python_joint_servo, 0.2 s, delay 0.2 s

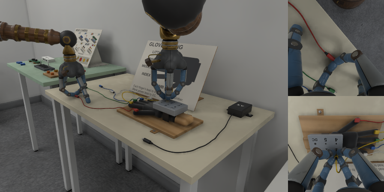R joints 33 53 -84 80 52 -88 0, 721 -133 92, 0 0 -100, 71 70 0, 10, tips 0 -14 178, 16 0 178, 0 15 179, -15 0 178. L joints 76 49 -109 99 46 -81 35, 560 354 6, 1 0 -100, -100 -4 -1, 0, tips 0 8 162, 130 1 170, 0 -7 162, -131 1 169. Torso joints 503. Base. Camera 89 -667 373, 65 69 -33, 73 -69 0
right.servo_j([0.581, 0.921, -1.468, 1.394, 0.915, -1.540, 0.008])
right.gripper.move(0.010)
right.move_thumb(0.000, -0.014, 0.178)
right.move_index(0.016, 0.000, 0.178)
right.move_middle(0.000, 0.015, 0.179)
right.move_ring(-0.015, 0.000, 0.178)
left.servo_j([1.325, 0.853, -1.897, 1.722, 0.801, -1.420, 0.616])
left.gripper.move(0.000)
left.move_thumb(0.000, 0.008, 0.162)
left.move_index(0.130, 0.001, 0.170)
left.move_middle(0.000, -0.007, 0.162)
left.move_ring(-0.131, 0.001, 0.169)
torso.move(0.503)
base.move(0.000, 0.000, 0.000)

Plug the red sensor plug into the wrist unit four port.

right.servo_j([0.588, 0.960, -1.405, 1.458, 0.979, -1.640, 0.062])
right.gripper.move(0.044)
right.move_thumb(0.000, -0.033, 0.179)
right.move_index(0.033, 0.000, 0.179)
right.move_middle(0.000, 0.035, 0.178)
right.move_ring(-0.033, 0.000, 0.179)
left.servo_j([1.327, 0.855, -1.897, 1.727, 0.802, -1.424, 0.617])
left.move_thumb(0.000, 0.002, 0.157)
left.move_index(0.123, 0.000, 0.174)
left.move_middle(0.000, 0.001, 0.155)
left.move_ring(-0.123, 0.000, 0.174)
